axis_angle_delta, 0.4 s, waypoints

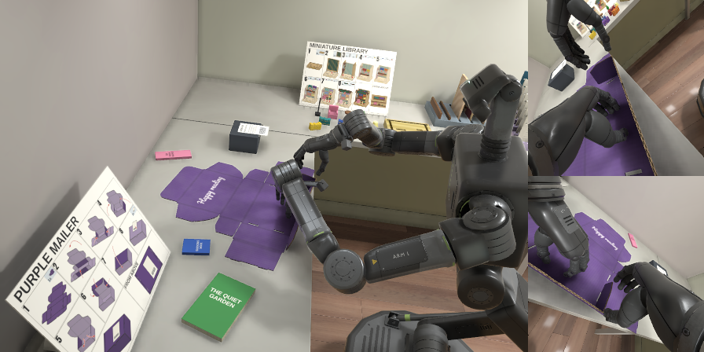R 527 -122 881, 9 1 -100, 99 8 9, 52, tips 15 14 124, 21 86 125, 4 76 125, -12 76 122, -28 78 109. L 548 17 809, 0 0 -100, -11 99 0, 40, tips 17 -21 124, 21 -75 126, 4 -76 125, -12 -77 122, -28 -78 110. Base. Camera 367 1104 1658, 20 -81 -56, -95 -30 9

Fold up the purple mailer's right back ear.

right position: 3.9 -2.0 1.4; rotation: 0.20 -0.56 0.81 11.9; gripper: 4.6; thumb: 0.0 0.3 0.1; index: 0.0 -0.6 0.0; middle: 0.0 0.0 0.0; ring: 0.0 0.0 0.0; little: 0.0 0.1 0.0
left position: 8.6 1.2 0.1; rotation: 0.01 -0.04 1.00 10.5; gripper: 4.3; thumb: -0.2 0.3 0.0; index: 0.0 -0.1 -0.1; middle: 0.0 0.0 0.0; ring: 0.0 0.0 0.0; little: 0.0 0.0 0.0
base: 0.0 0.0 0.0
